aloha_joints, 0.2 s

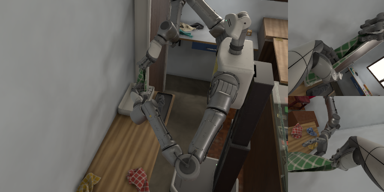R joints 123 47 -99 131 50 -32 31, 508 128 581, 63 11 -77, -17 98 0, 0, tips 18 46 135, 28 52 135, 7 53 137, -12 51 131. L joints 13 64 -13 132 118 -33 40, 478 147 455, -33 -93 -14, -94 34 0, 36, tips 14 -25 134, 25 -77 135, 7 -77 135, -12 -77 131. Torso joints 905. Base. Camera 178 1222 1371, 21 -72 -66, -96 -29 1
[0.227, 1.110, -0.235, 2.298, 2.064, -0.573, 0.694, 0.35, 0.014, -0.025, 0.134, 0.025, -0.077, 0.135, 0.007, -0.077, 0.135, -0.012, -0.077, 0.131, 2.138, 0.816, -1.735, 2.278, 0.866, -0.551, 0.548, 0.00, 0.018, 0.046, 0.135, 0.028, 0.052, 0.135, 0.007, 0.053, 0.137, -0.012, 0.051, 0.131, 0.905, 0.000, 0.000, 0.000]

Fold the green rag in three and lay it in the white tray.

[0.227, 1.110, -0.235, 2.298, 2.064, -0.573, 0.694, 0.34, 0.014, -0.024, 0.134, 0.025, -0.076, 0.135, 0.007, -0.077, 0.135, -0.012, -0.077, 0.132, 2.139, 0.816, -1.736, 2.277, 0.868, -0.550, 0.547, 0.00, 0.021, 0.073, 0.123, 0.021, 0.038, 0.129, 0.006, 0.043, 0.132, -0.012, 0.051, 0.131, 0.905, 0.000, 0.000, 0.000]
